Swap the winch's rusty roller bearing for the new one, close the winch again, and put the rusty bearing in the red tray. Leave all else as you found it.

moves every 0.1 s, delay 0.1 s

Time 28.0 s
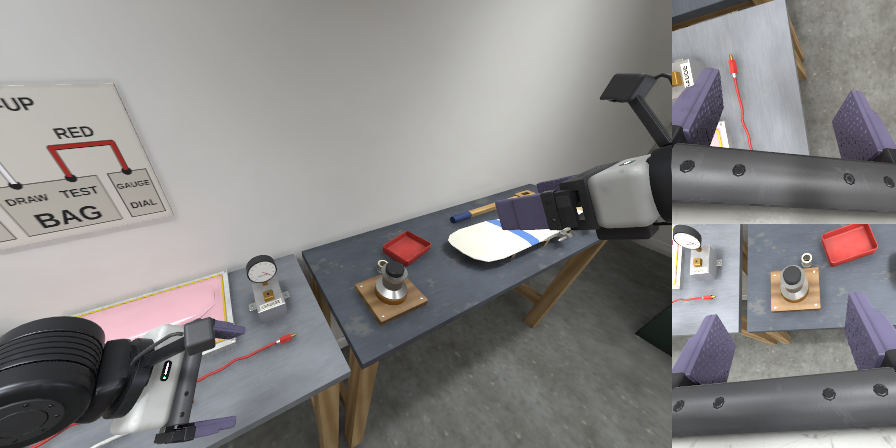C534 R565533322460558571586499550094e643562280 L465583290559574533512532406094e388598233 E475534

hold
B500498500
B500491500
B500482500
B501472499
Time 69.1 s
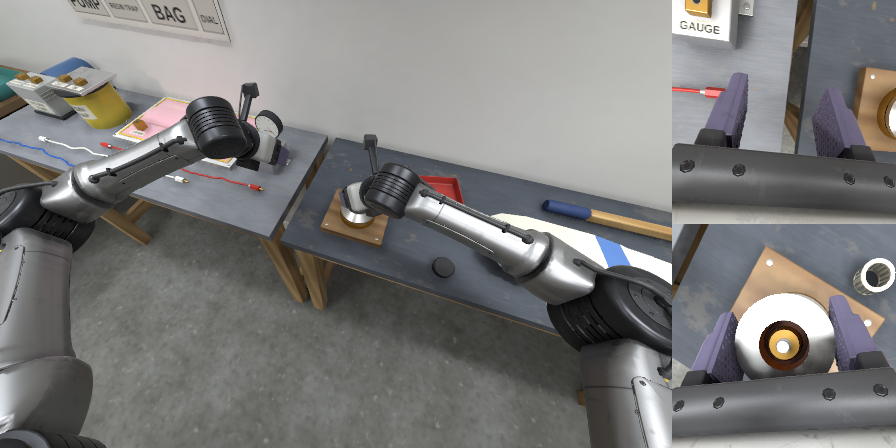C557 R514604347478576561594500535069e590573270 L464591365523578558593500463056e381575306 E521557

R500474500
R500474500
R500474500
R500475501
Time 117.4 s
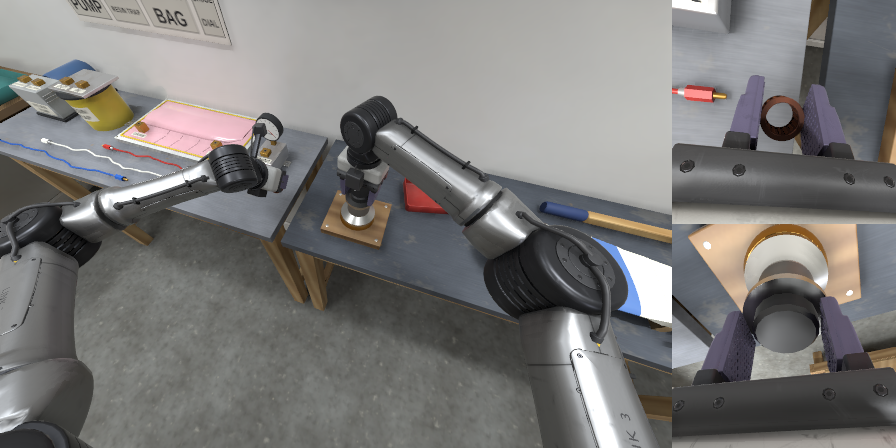C557 R515602343500600501586500450057e566565279 L462612365523578559593500464033e378583302 E521557

R500500500500501500460
R500500500500500500460
hold
hold
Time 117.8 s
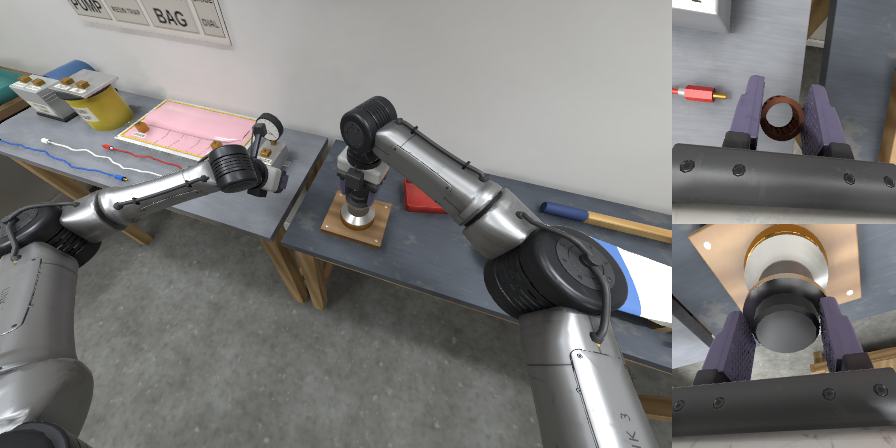C557 R515602343500600501586500449052e566565279 L462612365523578559593500464033e378583302 E521557

R498500500500500500460
R498500500500504500490
R498500500500522501490e501499500
R498500500500541501490
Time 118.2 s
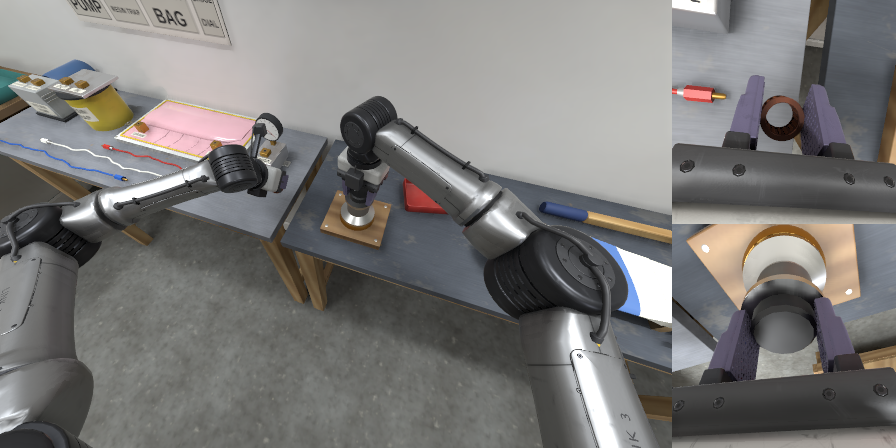C557 R515602343500600501583500444049e566565279 L462612365523578559593500464033e378583302 E521557

R498500500500551501500
R498500500500553501500e500500500
R498500500501553501500
R499500500501553501500
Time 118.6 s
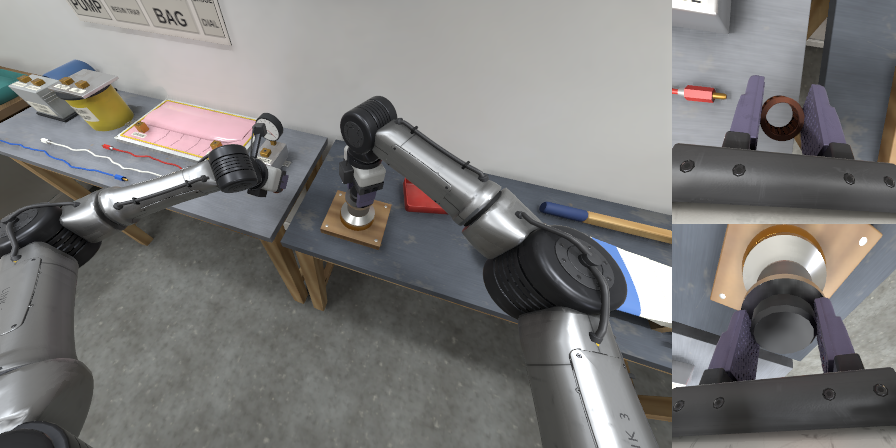C557 R515602343501600500532500405049e566565279 L462612365523578559593500464033e378583302 E521557

R499500500501553501500
R499500500501553501500
R498500500501553501500e501499500
R498500500501553501500
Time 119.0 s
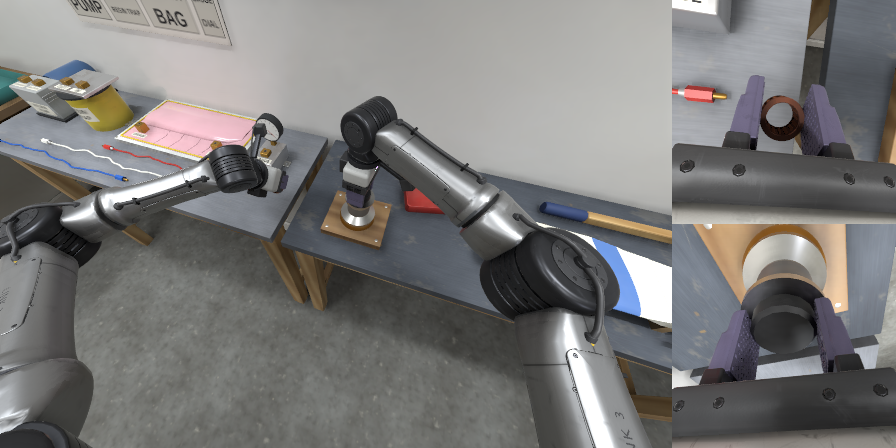C557 R515602343500600500447500415049e565566279 L462612365523578559593500464033e378583302 E521557

R499500499501552500500
R498500499500552500500
R498500499500553500500
R498500499501553500500
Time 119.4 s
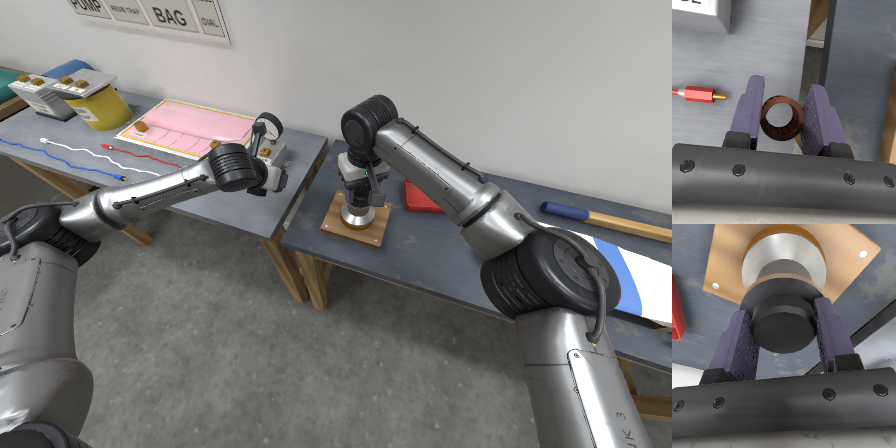C557 R515602343500600500405500468049e565566279 L462611365523578559593500464033e378582302 E521557

R498500499500552500500e499501500
R498500499500552501500
R498500499500553501500
R498500499500553501500e500503500
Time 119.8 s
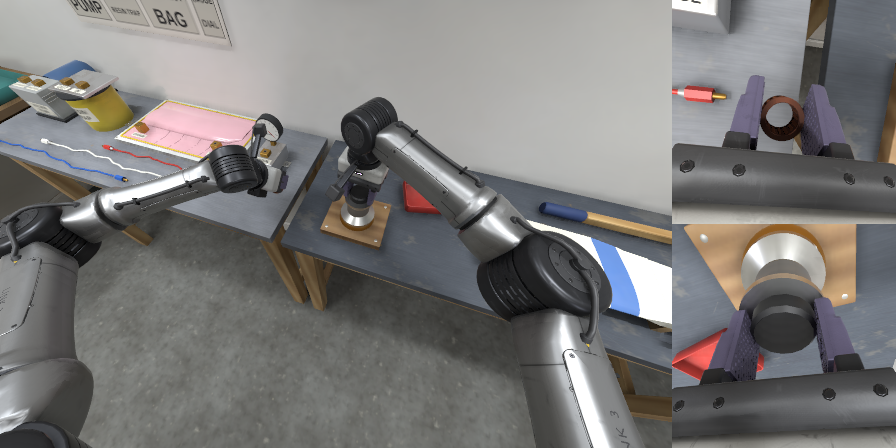C557 R516603343501600501415500552049e565568279 L462612365523578559593500464033e378583302 E521557

R497500499500553501500
R497500499500552501500
R497500499501552501500e500503500
R497500500501553501500
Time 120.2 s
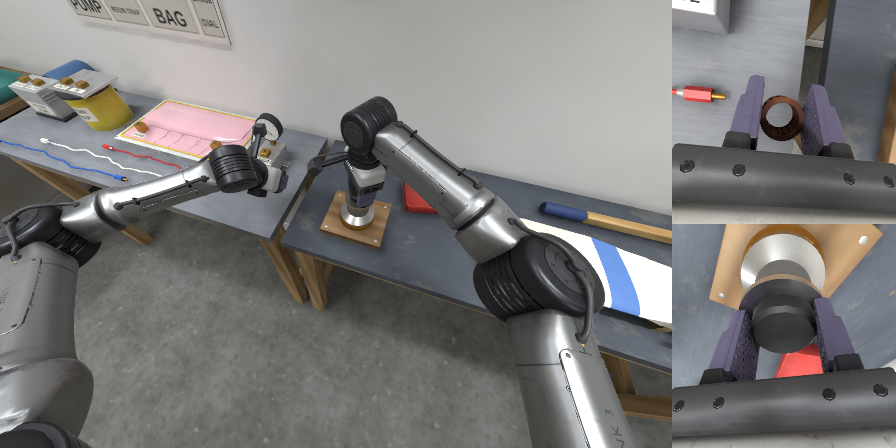C557 R516602343501600500477500597049e565570279 L462612365523578559593500464033e378583302 E521557

R497500500501553501500
R497500500501549501510e500502500
R497500500501530501509
R497500500501511501500
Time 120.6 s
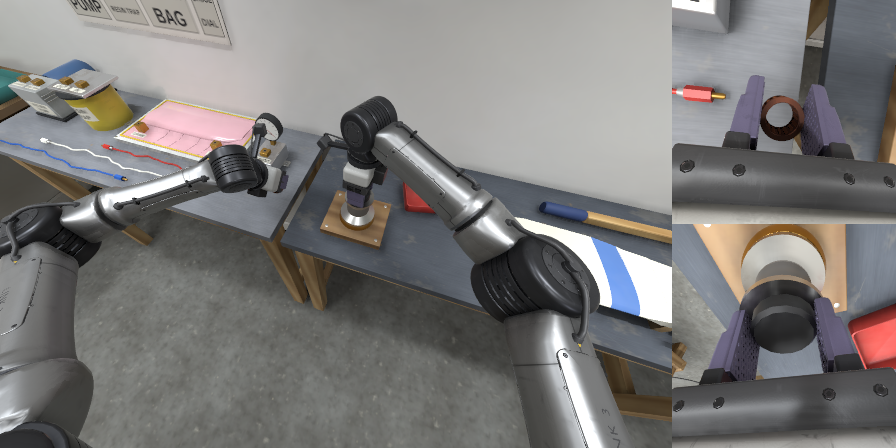C557 R516602343501600500548500588049e564570280 L462612365523578559593500464033e378583302 E521557

hold
hold
hold
hold
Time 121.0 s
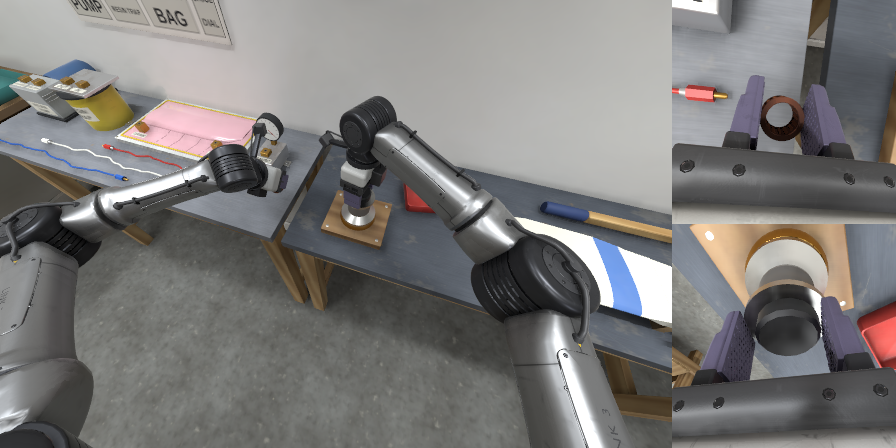C557 R515602343500600500551500586058e564570280 L462612365523578559593500464033e378583302 E521557

hold
hold
hold
R500500500500478500500
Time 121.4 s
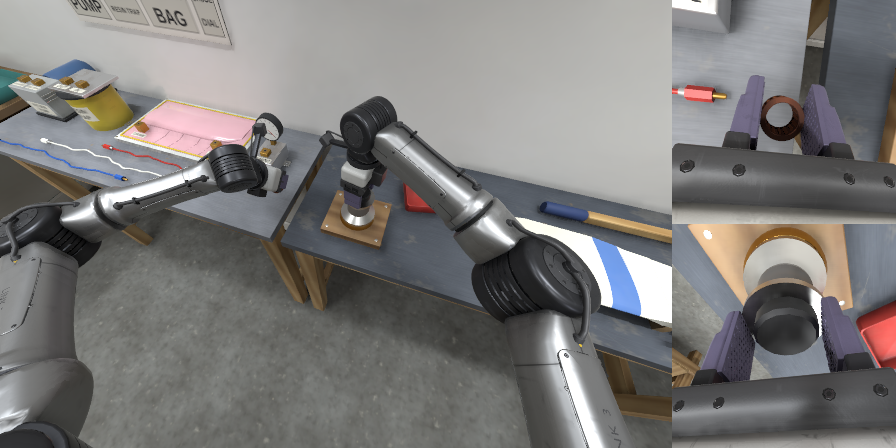C557 R515602343500600501551500586058e564570280 L462612365523578559593500464033e378583302 E521557

R500500500500456500500
R500499500500448499500
R500499500500448499500
R500500500500447500500e502494500
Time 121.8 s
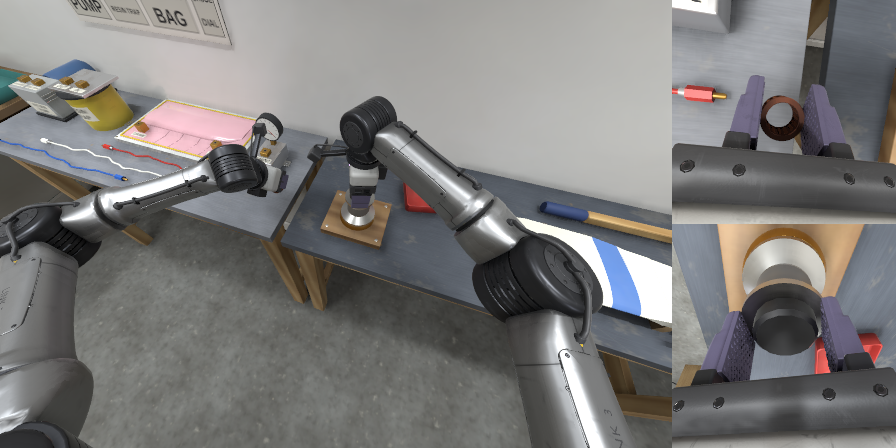C557 R515602343500600501503499600058e565570280 L462612365523578559593500464033e378583302 E521557

R500500501500447500500
R501500500500447500500
R500500500500447500500
R500500500500448499500
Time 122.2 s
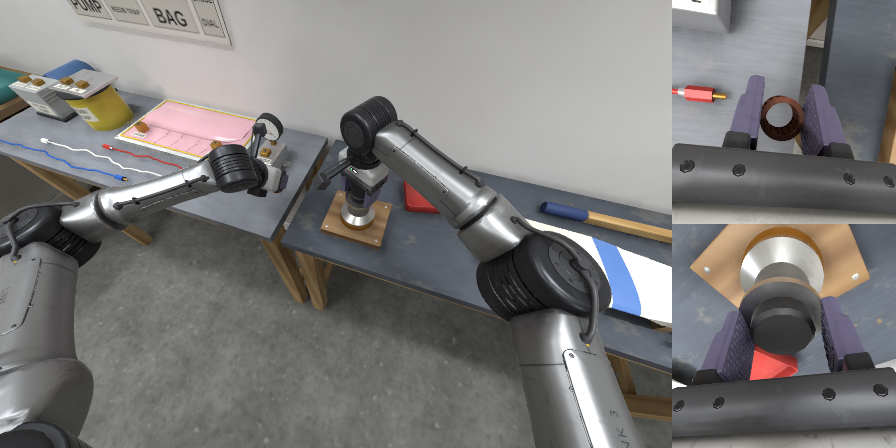C557 R515602343500600501424499565058e565568279 L462612365523578559593500464033e378583302 E521557

R499500500500448499500e501495499
R500500500500447500500
R500500500500447500500
R500500500500448499500
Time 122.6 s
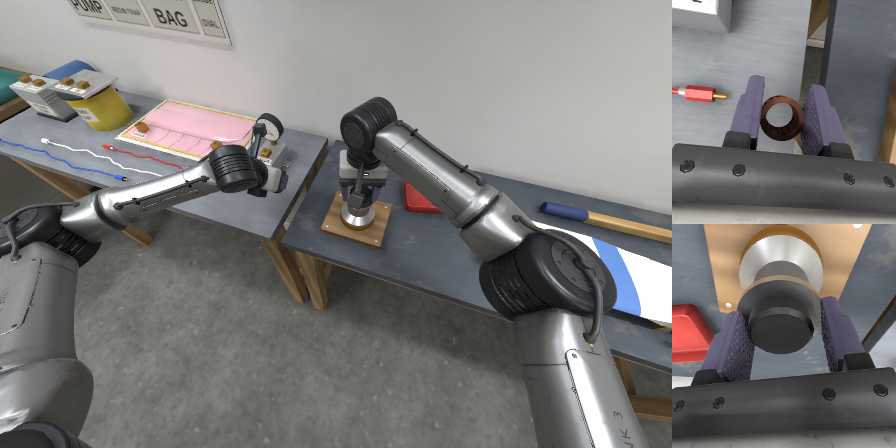C557 R515602343500600501400500492058e566567279 L462612365523578559593500464033e378583302 E521557

R500500500500448499500
R500500500500447499500e501494500
R500500500500447500500
R500499500500447500500
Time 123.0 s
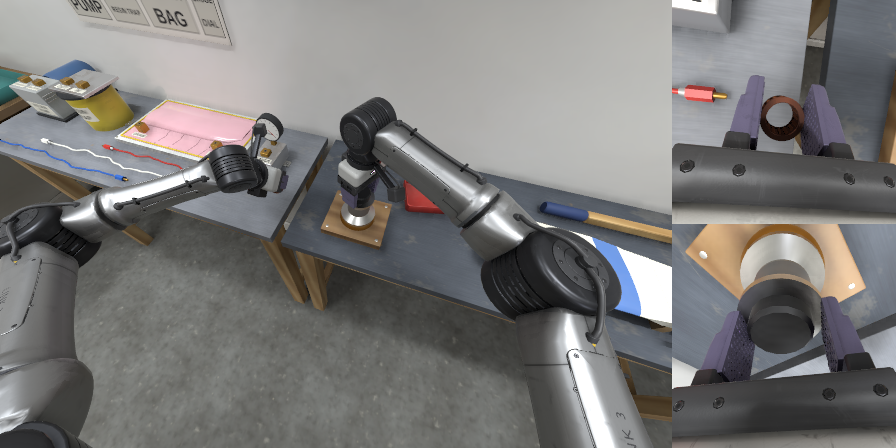C557 R515602343500600501435501424058e566566279 L462612365523578559593500464033e378583302 E521557

R500500500500448499500
R500500500500448499500
R500500500500447500500
R500500500500447500500e500496500 Le500500500
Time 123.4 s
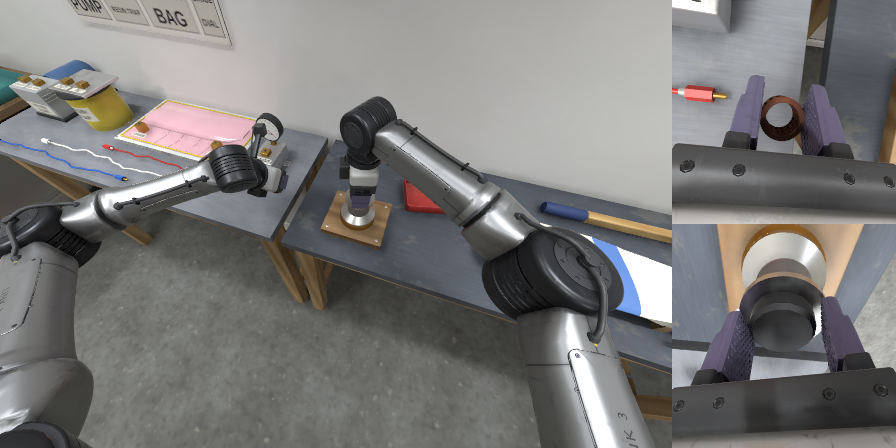C557 R515602343500600501507501400058e566566279 L462612365523578559593500464033e378583302 E521557

R500500500500448499500
R500500500500448499500
R500500500500451500500
R500500500500469500500
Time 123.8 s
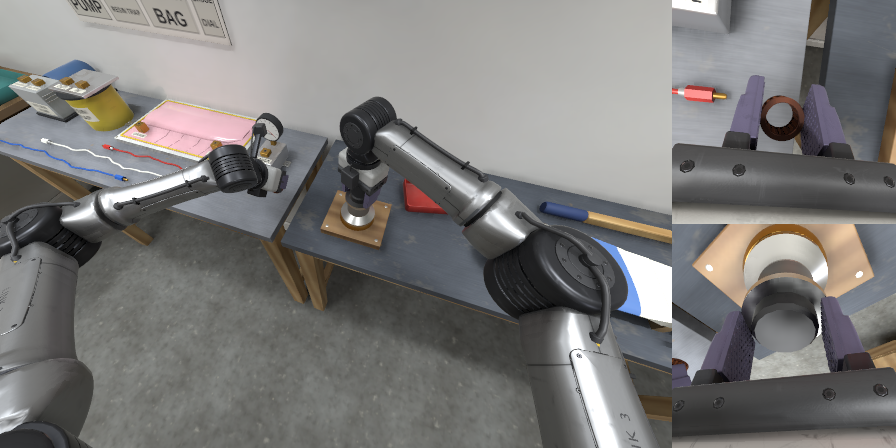C557 R515602343500600501575500434058e566565279 L462612365523578559593500464033e378583302 E521557

R500500500500489500500
R500500500500498500500
R500500500500500500460
R500500500500500500460
R500500500500500500460
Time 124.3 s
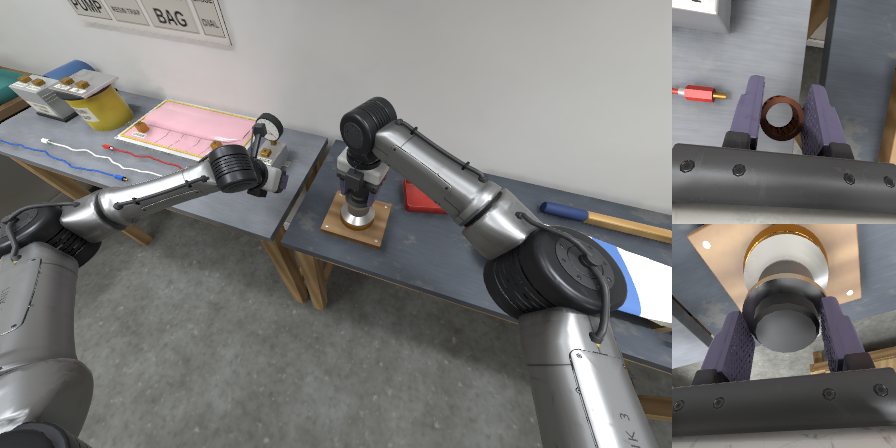C557 R515602343500600501586500449058e566565279 L462612365523578559593500464033e378583302 E521557

hold
R499500501500500500460
R499500501500500500490
R499500501500504500490
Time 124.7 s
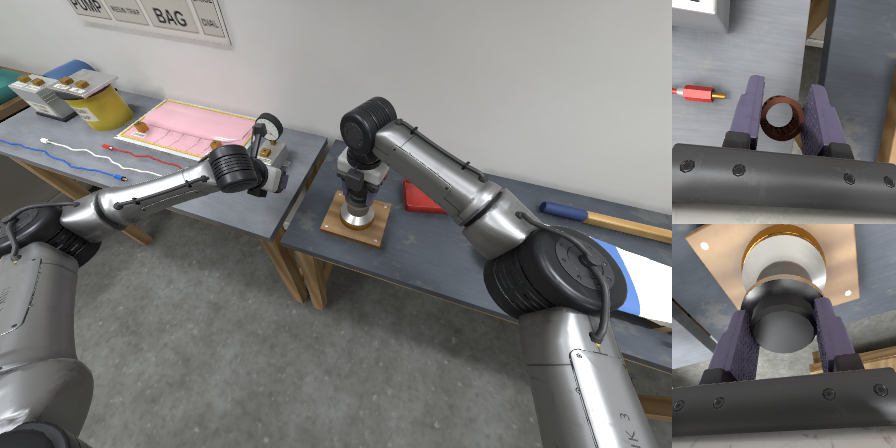C557 R515602343500600500586500449049e566565279 L462612365523578559593500464033e378583303 E521557

R499500501500522500490e500498500
R499500501501542501500
R499500501501552501500
R499500501500554501500
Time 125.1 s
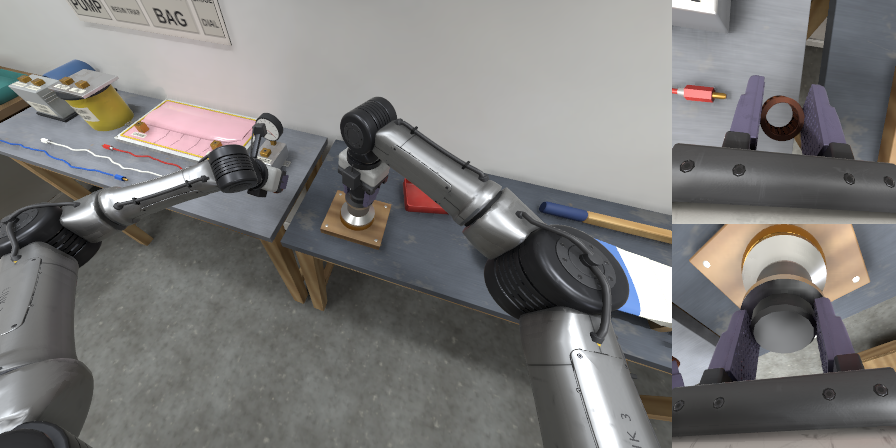C557 R515603343500600500573500432048e566565279 L462612365523578559593500464033e378583302 E521557

R499500501500554501500e500499500
R499500500501554501500
R499500500501554500500
R499500500501553500500
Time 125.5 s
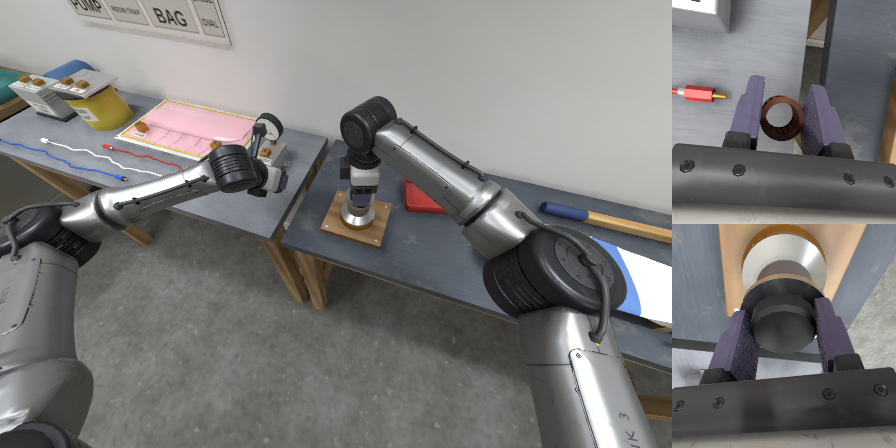C557 R515602343500600500492500400048e566565279 L462612365523578559593500464033e378583302 E521557

R499500500501553501500
R499500499501554501500e502500500
R499500499501554500500
R499500499500554500500
